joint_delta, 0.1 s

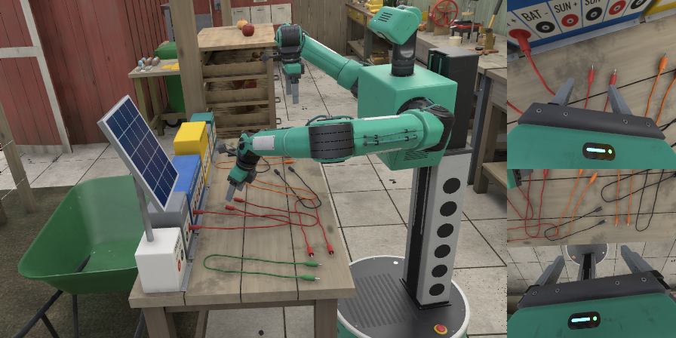R joints 123 40 -87 120 -56 98 -97, 403 -133 1171, 0 0 -100, 0 -100 0, 110. L joints 104 30 -114 100 82 -51 41, 654 69 915, 35 -23 -91, -56 -83 0, 66. Torso joints 585. Base. Camera 687 1338 1610, -7 -90 -44, -99 12 -8

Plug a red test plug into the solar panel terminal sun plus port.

L495497498497492503503500 B500500500
